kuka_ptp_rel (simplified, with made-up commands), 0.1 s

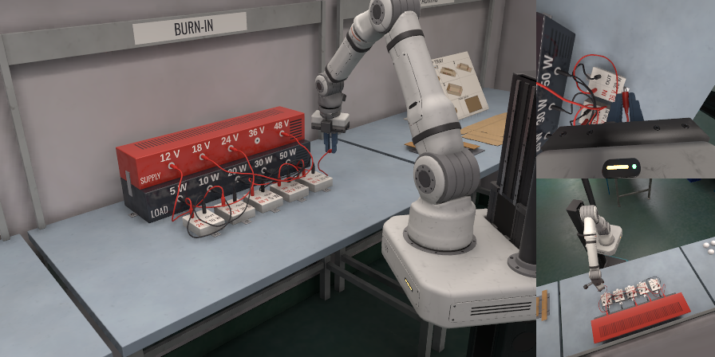R joints 72 28 106 -9 40 57, 207 -521 143, -6 -14 -99, -85 53 -2, 11. Torso joints 484. Base. Camera 547 1020 708, -8 -92 -39, -99 10 -4

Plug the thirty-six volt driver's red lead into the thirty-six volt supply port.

PTP_REL {A1 -1.43, A2 -0.03, A3 -0.64, A4 1.36, A5 -0.74, A6 -7.25}
GRIP(0.0)
